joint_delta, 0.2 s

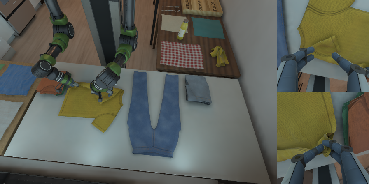R joints -5 -3 104 39 -101 122, 388 -127 50, -31 -1 -95, -22 -97 9, 0, tips 0 -5 142, 12 6 145, -12 8 145. L joints -7 5 104 40 -102 122, 458 103 102, -18 0 -98, 18 -98 -3, 45, tips 0 32 146, 12 -31 147, -12 -31 147. Torso joints 657. Base. Camera 826 329 838, -48 -2 -88, -11 99 3

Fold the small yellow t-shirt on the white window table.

R499547431508475548500t500508496i500493497m500491496 L500500500500500500501t500500500i500500500m500500500
